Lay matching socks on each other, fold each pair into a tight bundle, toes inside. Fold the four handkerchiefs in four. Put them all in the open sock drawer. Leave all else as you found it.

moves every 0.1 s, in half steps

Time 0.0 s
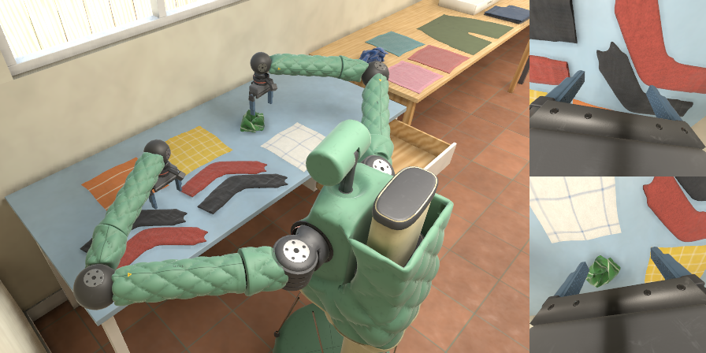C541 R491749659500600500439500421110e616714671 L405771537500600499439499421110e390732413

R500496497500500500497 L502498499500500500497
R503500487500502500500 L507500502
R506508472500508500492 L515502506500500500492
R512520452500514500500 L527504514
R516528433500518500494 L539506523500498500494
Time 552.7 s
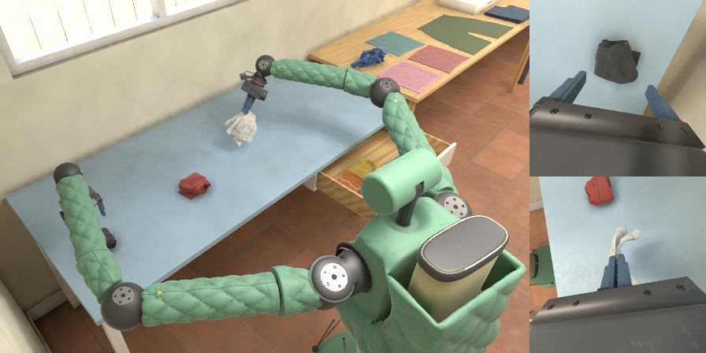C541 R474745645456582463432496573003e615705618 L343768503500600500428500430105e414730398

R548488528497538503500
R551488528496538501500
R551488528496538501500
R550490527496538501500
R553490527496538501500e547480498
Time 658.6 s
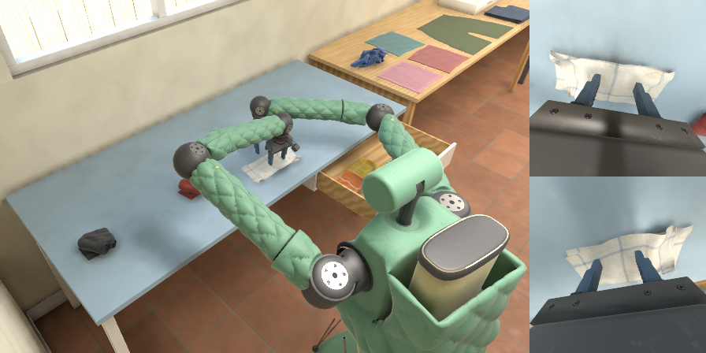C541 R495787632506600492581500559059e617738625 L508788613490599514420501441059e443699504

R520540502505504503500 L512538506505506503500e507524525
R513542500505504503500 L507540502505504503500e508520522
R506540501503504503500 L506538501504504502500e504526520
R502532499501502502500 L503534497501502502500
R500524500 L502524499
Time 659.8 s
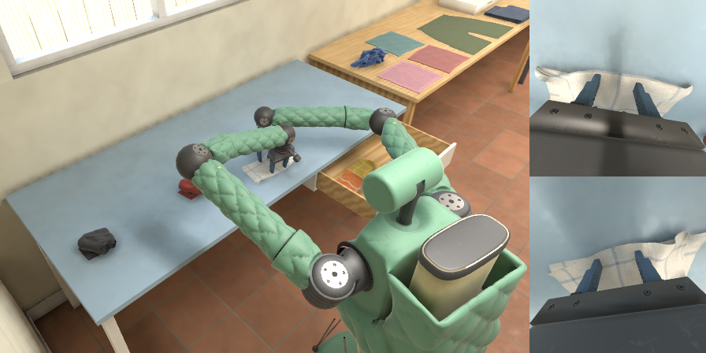C541 R497799632504600495582500557059e621744626 L510799614489598517418500443059e444703508

R500504497 L500504500
R500508497 L500506500
R500508497 L500508500
R500508497
hold
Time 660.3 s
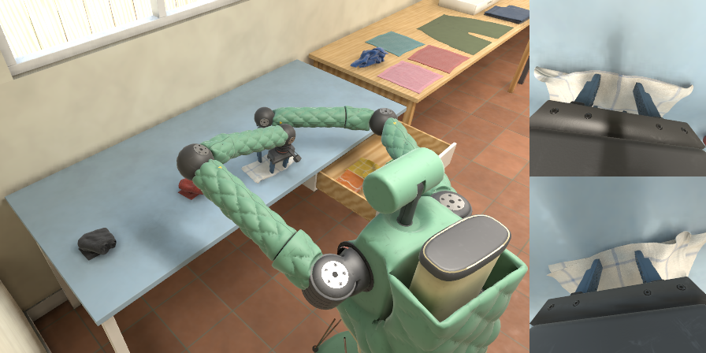C541 R497799632503600495582500557059e621744626 L510799614488598517418500443059e445704509

L499506498502500499500
hold
hold
R500506497500500500495 L500506500502500499495
hold
hold
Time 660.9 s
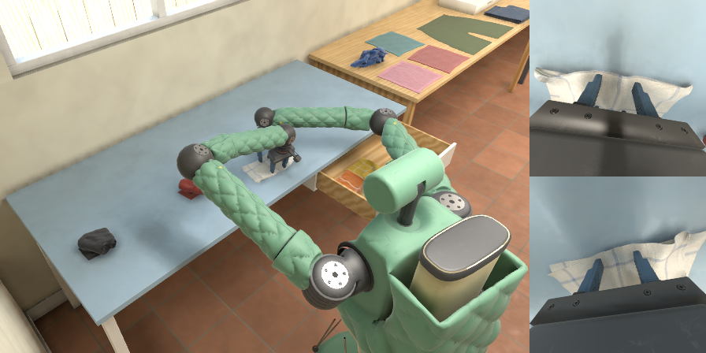C541 R497799632503600495582500557054e621744626 L510799614488598517418500443054e445704509

hold
R502506499499500498494 L500506497502500499494
L500504497
R502504499500500500495 L502504499502500499495
L502506499
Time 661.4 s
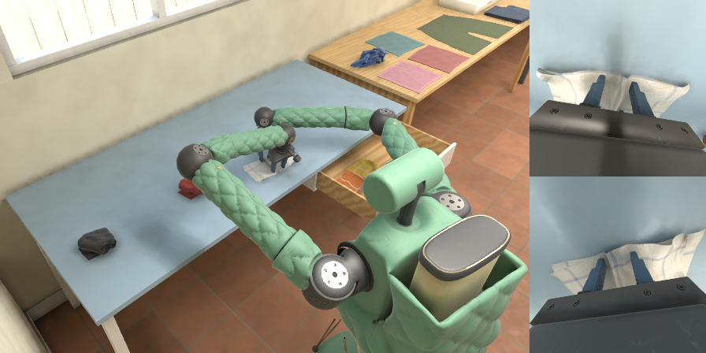C541 R497799632503600495582500557044e621744626 L509799614488598517418500443044e444704509

R502506499500500500494 L502506499502500499494
hold
R500506497499500498495 L502506499502500499495
hold
R502506499500500500494 L502506499500500497494
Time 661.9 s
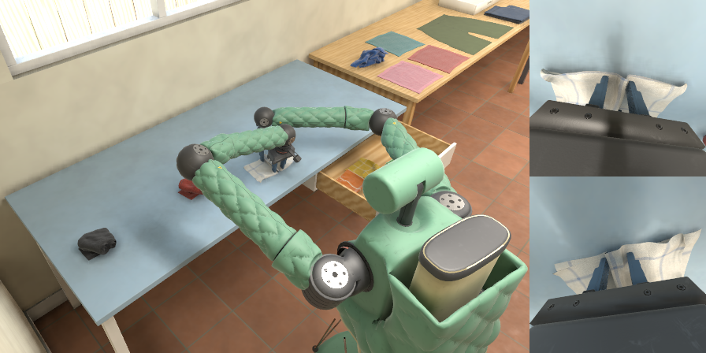C541 R497799632504600495582500557027e621744626 L510799614488598517418500443027e444704509

hold
R503506497500500500494 L502504499500500500494
L502506499
R502506499499500498495 L502506499502500499495
hold
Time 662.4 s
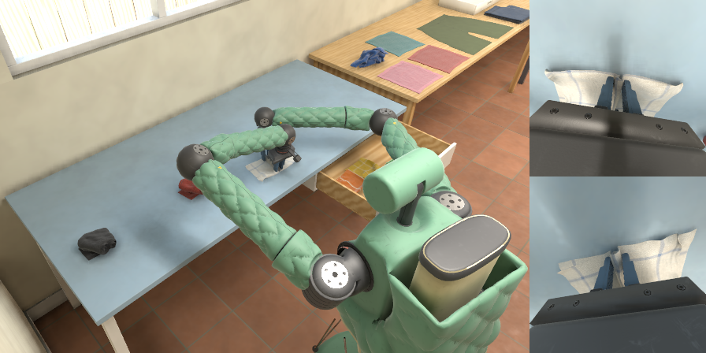C541 R497799632503600495582500557017e621744626 L510799614488598517418500443017e444704509

R500506497500500500494 L500506497502500499494
R502506499500500500500
R503506497500500500494 L502506499500500500494
R503508497499500498494 L502506499500500500494
R502506499
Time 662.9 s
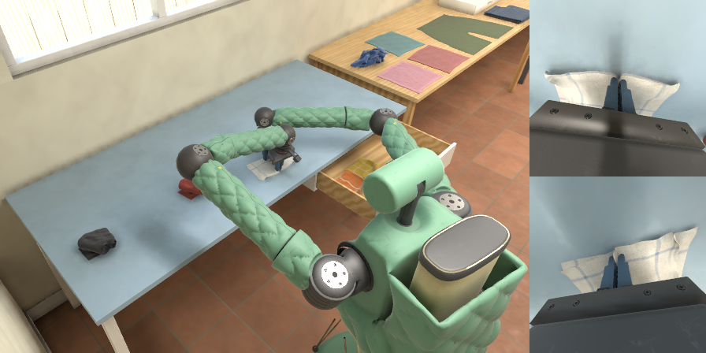C541 R497799632503600495582500557004e621744626 L510799614488598517418500443003e444704508

hold
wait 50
R502498499 L502498499
R502488499 L502490499
R502474499 L500474497
R503458497 L502460496
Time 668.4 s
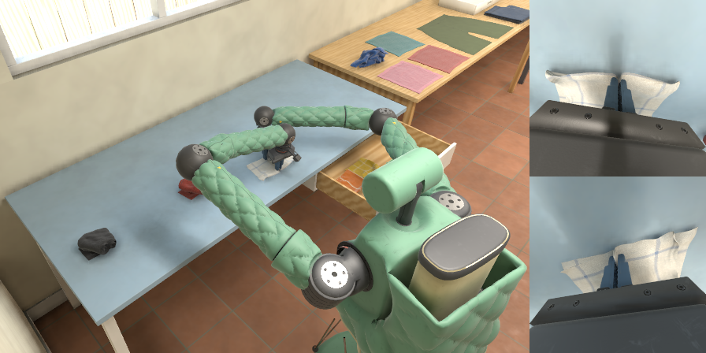C541 R497798632504600494582500557003e621743626 L509798614488598517418500443003e444703508

R505450496 L503452495500502500500
R503452497 L505454496
R503456500 L503456500e507490502
R503458503 L503458503
R505456503 L505456503
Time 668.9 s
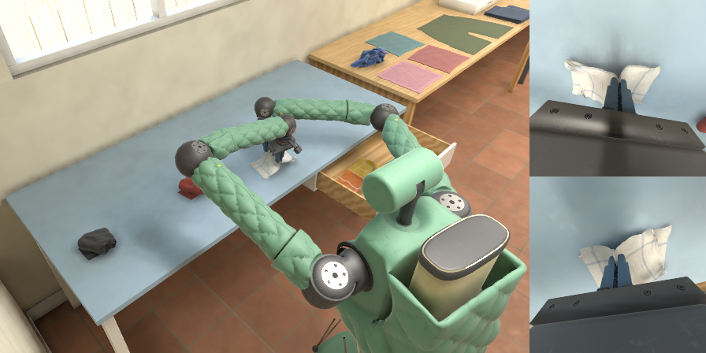C541 R498786633504600494582500557003e622738626 L510786614488598517418500443003e445698506

R507456502 L507456502
R507454502 L507456502
R508454504 L508456504
R511456507 L511456507e513494513
R515460509 L513458507e517490515
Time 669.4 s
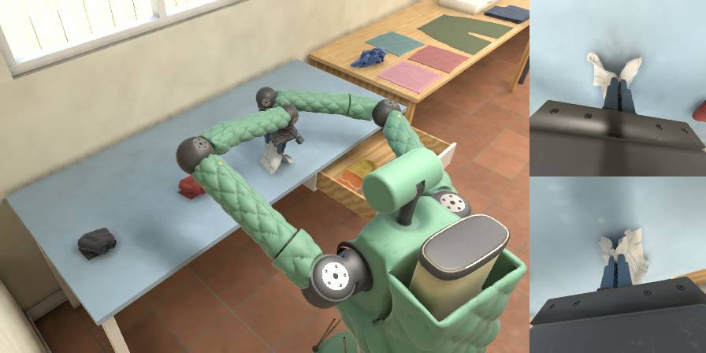C541 R499776634504600494582500557003e623733626 L512776616488598517418500443003e447694505

R516462510 L516460510e518494519
R520462512 L518462513e518500522
R523470515 L524470517e521502526
R525478518 L527478517e525504531
R524486517 L524486517
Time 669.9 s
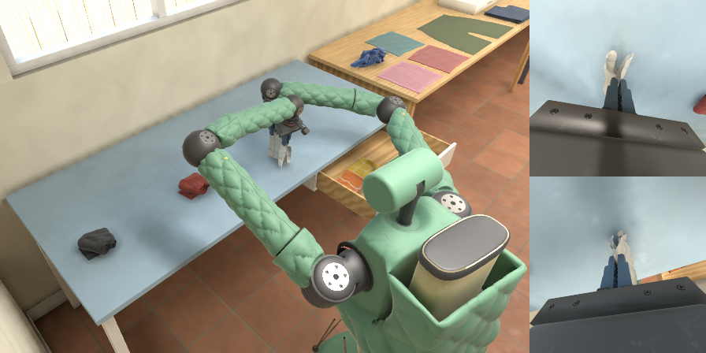C541 R505768638504600494582500557003e627730626 L518768620488598517418500443003e452690509

R520490512 L517492512
R511496504 L511498504
L503498500
hold
hold
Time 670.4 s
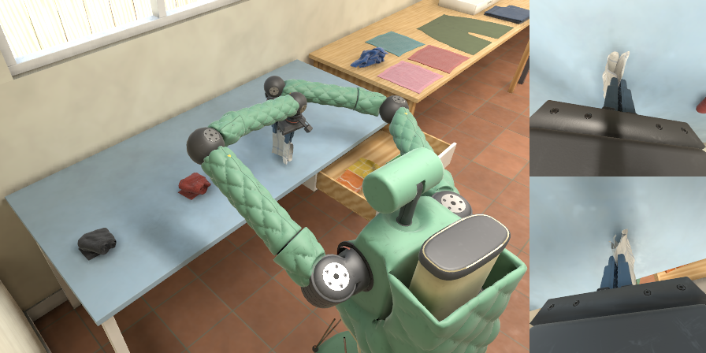C541 R507767640504600494582500557003e630729626 L520767622488598517418500443003e454690511

hold
hold
hold
hold
hold
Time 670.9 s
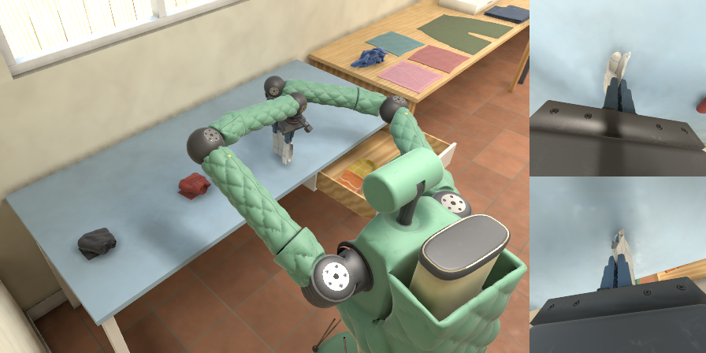C541 R508767640504600494582500557003e630729626 L520767622488598517418500443003e454690511

hold
hold
hold
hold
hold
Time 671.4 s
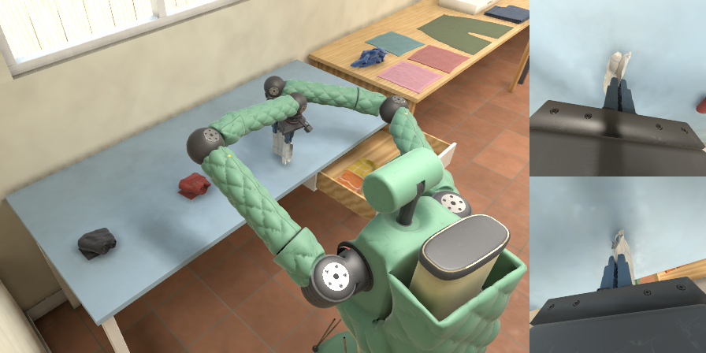C541 R508767640504600494582500557003e630729626 L520767622488598517418500443003e454690511

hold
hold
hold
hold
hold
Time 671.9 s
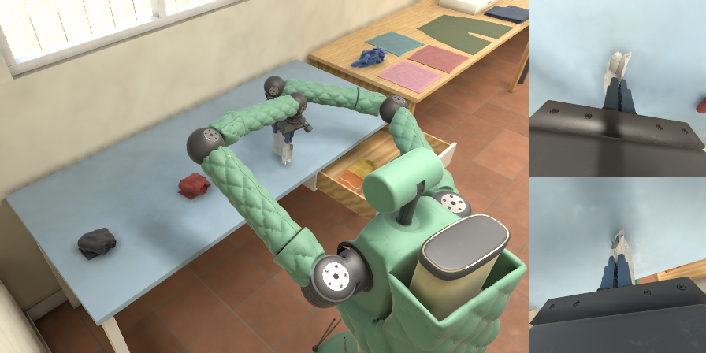C541 R508767640504600494582500557003e630729626 L520767622488598517418500443003e454690511

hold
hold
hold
R510494500500504500500 L510494497499502498500
R525490503499508498500 L522490498499508498500
R542486505499512498500 L534488498500512500500
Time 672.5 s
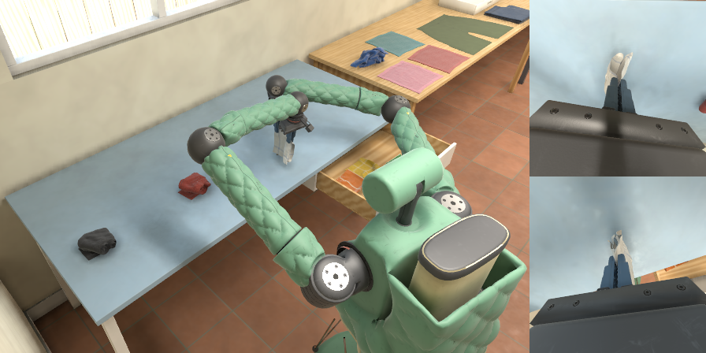C541 R510767640504600494584500555003e632729626 L522767622489598517416500445003e454690512

R553484506500516500500 L544484498500516500500
R559484506500516500500 L552484497499516498500e521506526
R561486505499516498500 L552486497499516498500
R558488502499516498500 L547486498500516500500
R558488502499516498500 L546488496499516498500
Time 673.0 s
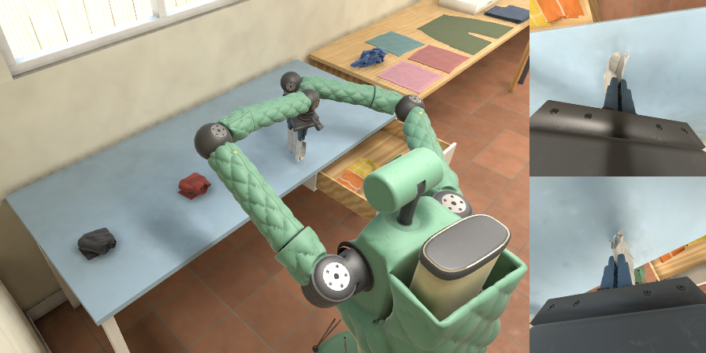C541 R526764642504600493591500541003e646729627 L535763622492598518409500459003e459689515

R560488501497516500500 L549488497499516498500
R560490501497514500500 L549490497499514498500
R560490501499514498500e547502498 L550490495500514500500e525506528
R558492499499514498500 L549492497500514500500e525506528
R560492498499514498500 L549492494499514498500e525510528
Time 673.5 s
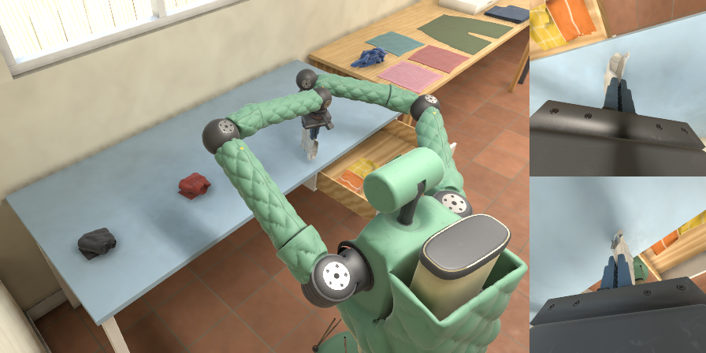C541 R540762643503600491595500530003e661728626 L547762622495598517405500470003e464688520

R560494498499514498500 L547494495499514498500
R560494501500516500500 L547496495500516500500
R561496499500516500500 L549496497500516500500
R560496498500518500500 L547496495499518498500
R560496495499518498500 L547496495499518498500
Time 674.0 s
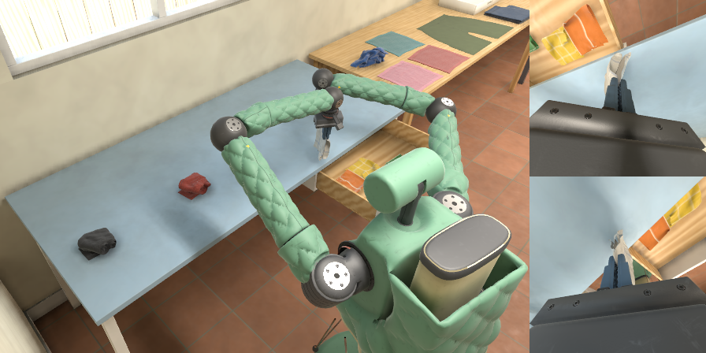C541 R558762643501599490599500514003e677730624 L561761621498599517401501485003e470690525

R559496496499518498500 L545496495500518500500e527512527
R559496496500516500500 L547496495500516500500
R560496495500516500500 L547496495500516500500
R560496495500516500500 L547498495500516500500
R559496494499516498500e549504484 L545498495500516500500
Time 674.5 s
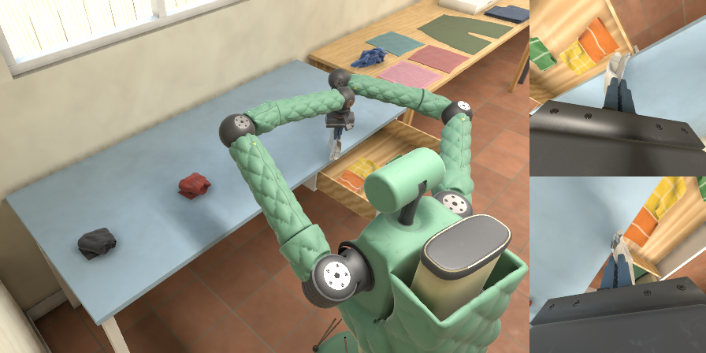C541 R573762642500599489600500500003e692732620 L573761621500599516400500500003e476690530

R559496494499516498500 L546498494500516500500
R559496494500516500500 L543496493500516500500
R559498494500516500500 L546496494500516500500
R559496494500516500500 L546496494500516500500e531514526
R556496493500514500500 L543496493500514500500e530510522
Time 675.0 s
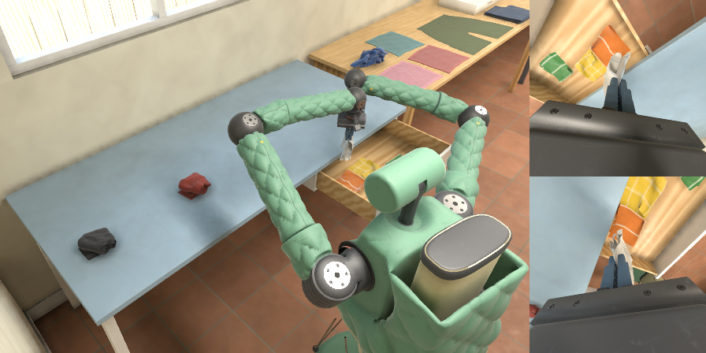C541 R589762641498599489599500485003e706733614 L585761620502599516401500514003e482692535

R536496494500508500500 L527496496502510499500e518512516
L510496497
hold
hold
hold
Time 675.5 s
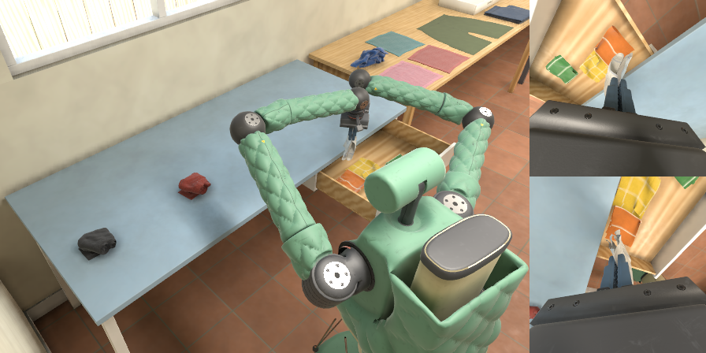C541 R592762641498599489599500483003e710733612 L587761619503599516402500517003e484692536

hold
L502496496
R500496497
L499496496
hold
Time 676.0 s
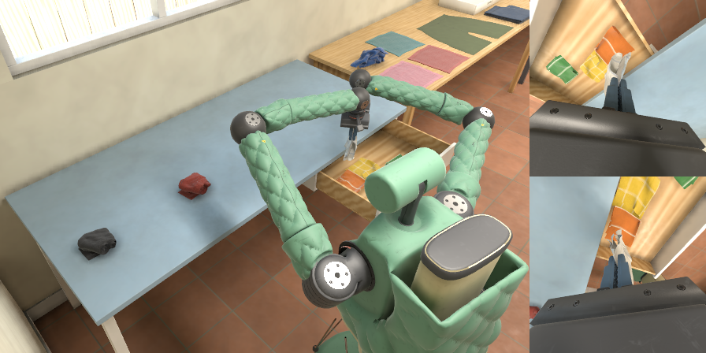C541 R592762641498599489599500483003e711733612 L588761619503599516402500517003e484692536

hold
hold
hold
R525496496500508500500 L519496495498506501500
R549496494500514500500 L538496493498512501500
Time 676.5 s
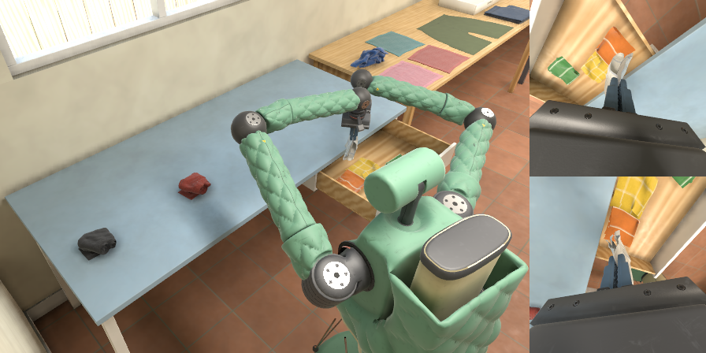C541 R595762641498599489598500480003e712734611 L590761619503599515402500520003e485692536

R563496493500516500500 L551496493500516500500
R561496489500516500500 L551496493500518500500
R558496489500518500500 L545498492499518498500e533516525
R558496489500518500500 L547498491499518498500
R560496488500516500500 L548496492500516500500
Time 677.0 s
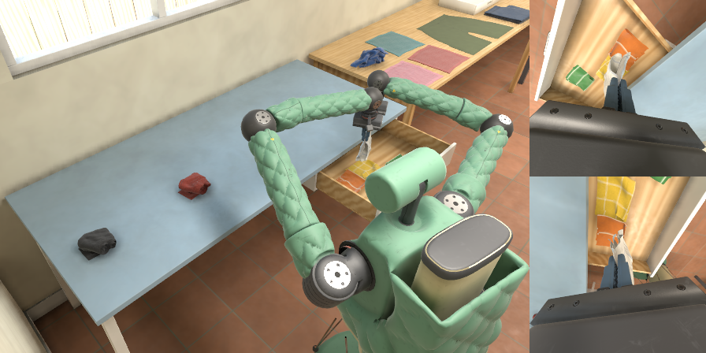C541 R609762639496599489594500467003e726736602 L601761618506599514406501533003e492693541

R560496488500512500500 L551498490500514500500
R560498488498510501500 L551500490500510500500
R560500488497512500500 L549500491500510500500
R558502486499512498500 L549502491500510500500
R558502486502510499500 L548502490500510500500e542512520
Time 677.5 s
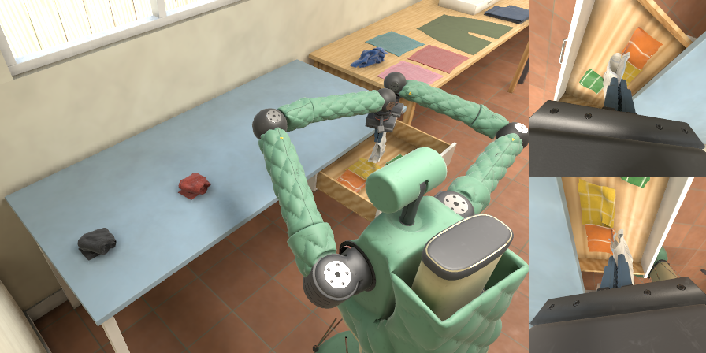C541 R626762636494599489590500456003e738739592 L616762616507599513410501544003e501695545

R560502485500510500500 L550504488500512500500e545512520
R560502485500510500500 L550502488500512500500
R557504485500510500500 L551504490500510500500
R557506485500510500500 L549506491500510500500
R559506484500512500500 L548506490500512500500
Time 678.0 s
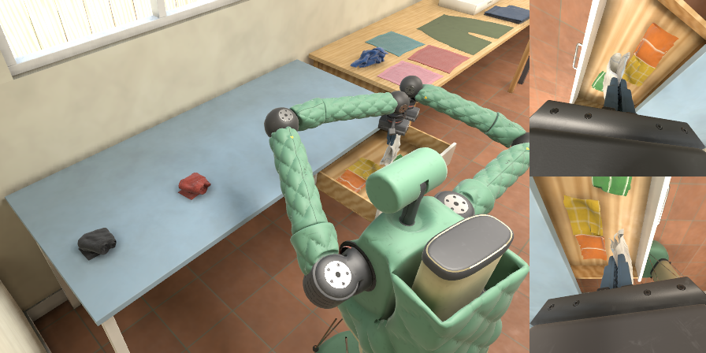C541 R641765632493599489585500448003e750742581 L629764614508599512415500552003e511696549

R559508484500512500500 L548508490500512500500
R557508485500512500500 L550508488500512500500e548518518
R557510485499514498500 L550512488500514500500e548518518
R553512483499516498500 L545514489500516500500
R550518483500520500500 L540518489500518500500
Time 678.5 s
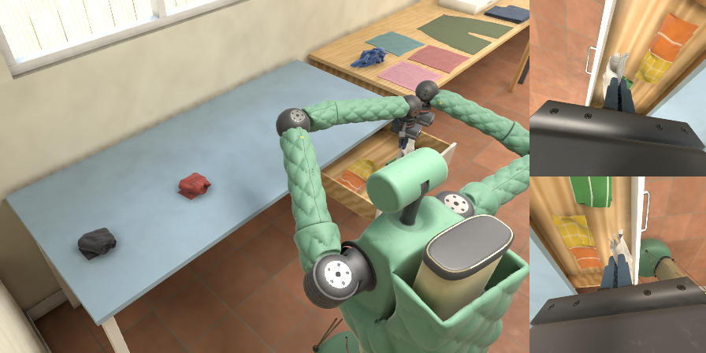C541 R656768629492599490578500437003e760745567 L641768612509599511422500563003e520699552

R536528484500518500500 L527528489500518500500
R523540487500514500500e520512471 L515538490500514500500
R511548488500510500500e512512477 L505550493500510500500
R508552491500508500500e512512480 L502554493500508500500e511536514
R505544493500506500500 L502544493500506500500
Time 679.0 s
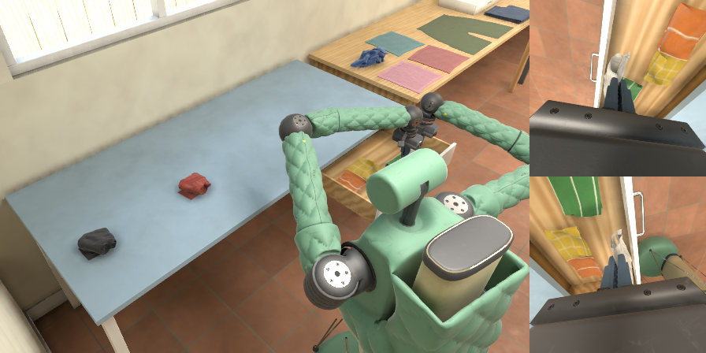C541 R661780626490599490571500429003e765748558 L645779611510599510429501571003e523707555

R502530496 L501530494500504500500
R499516496500502500500 L499518496
hold
hold
R500496497
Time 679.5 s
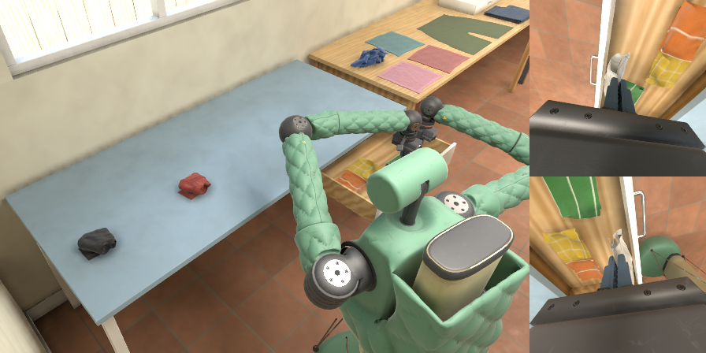C541 R661784626490599490570500428003e766748557 L645783610511599509430501571003e523709556

hold
hold
L497496497
R497496497
hold
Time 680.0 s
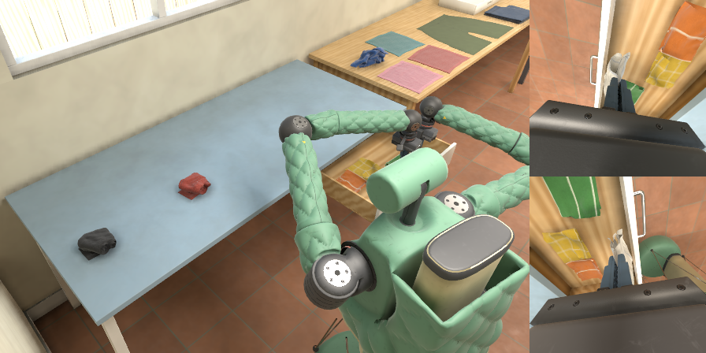C541 R661784626490599490570500428003e766748557 L644783610511599509430501571003e523709556

hold
hold
hold
hold
hold
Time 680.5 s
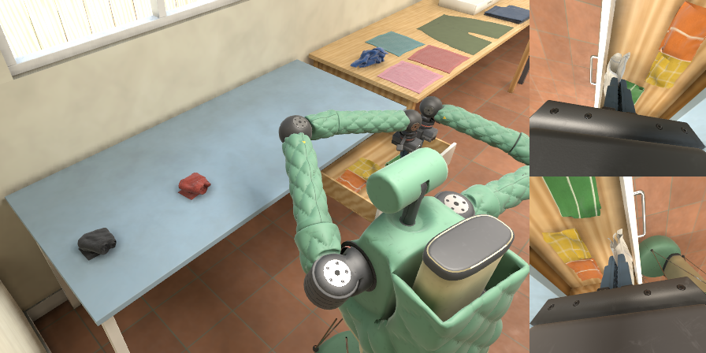C541 R661784626490599490570500428003e766748557 L644783610511599509430501571003e523709556

hold
hold
hold
hold
R500506497 L499506496
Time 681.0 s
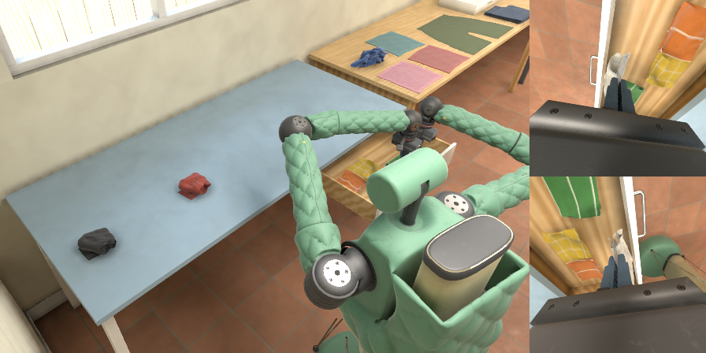C541 R661784626490599490570500428003e766748557 L644783610511599509430501571003e523709556

R502514496 L501514494
R503526495 L502526493
R505532493 L504534492
R505538493 L504540492e515524509
R504538492 L504538492
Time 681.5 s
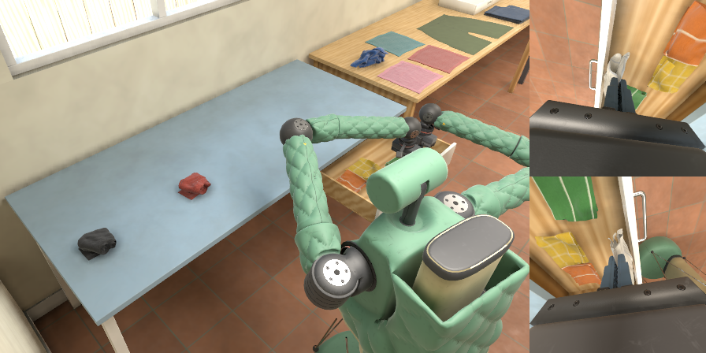C541 R662792625490599490570500428003e767748555 L645792609510599509430501572003e524712557

R503536495 L504536492
R503536495 L502538493
R502538496 L501538494
R502538496 L501538494
R502538496 L502540496e515530509
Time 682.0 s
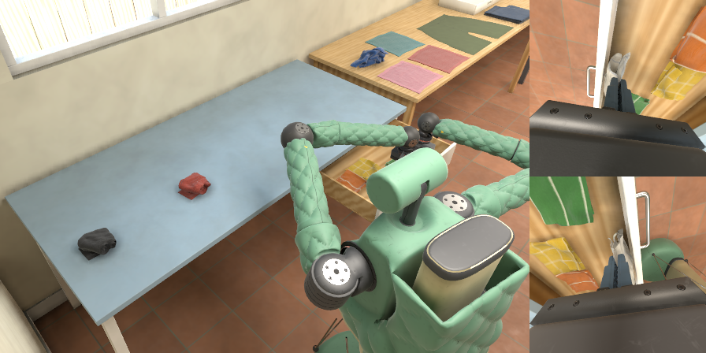C541 R662802624490599490570500428003e768748553 L646801608511599509430501571003e525717559

R500536497 L499536498e513526507
R492530506497500497500 L491530505497500497500e503534507
R484524515495500494500 L484524513495500494500e489540506
R476520522494500492500 L475520520492500493500
R476518522494500492500 L474518521492500493500
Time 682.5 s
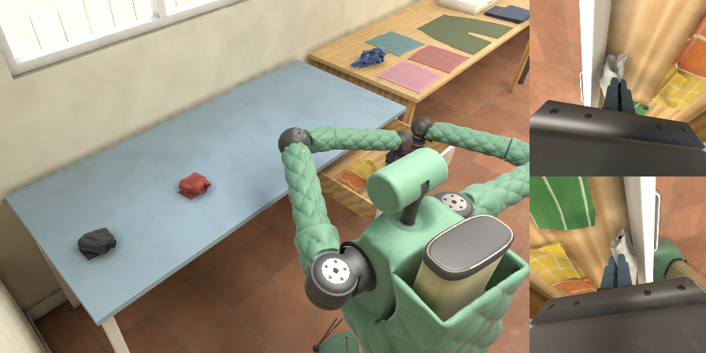C541 R660810627493599487570495428003e765748559 L644810611514599506430505571003e523724560

R476516522492500491500 L476518522492500491500
R478516520492500491500 L478518520492500491500
R476518522492500491500 L477518519491502492500
R478518520492500491500 L477518519492502493500
R478518520494500492500 L476520522492500491500
